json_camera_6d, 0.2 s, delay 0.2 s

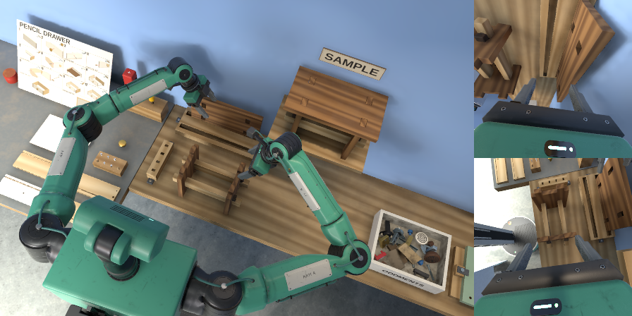R 33 19 1384, -52 24 82, 35 -81 46, 89. L -105 -195 1601, 44 52 73, 36 -85 39, 70. Base. Camera 1541, 9 -47 -88
{"right": {"position": [0.033, 0.019, 1.384], "rotation": [-0.779, -0.529, -0.336, 0.353, -0.813, 0.463], "gripper": 0.089}, "left": {"position": [-0.105, -0.195, 1.601], "rotation": [-0.825, -0.093, 0.557, 0.360, -0.847, 0.391], "gripper": 0.070}, "base": [0.000, 0.000, 0.000]}

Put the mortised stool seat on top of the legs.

{"right": {"position": [0.034, 0.019, 1.384], "rotation": [-0.778, -0.530, -0.336, 0.351, -0.812, 0.466], "gripper": 0.089}, "left": {"position": [-0.057, -0.201, 1.619], "rotation": [-0.823, -0.102, 0.559, 0.358, -0.858, 0.370], "gripper": 0.070}, "base": [0.000, 0.000, 0.000]}
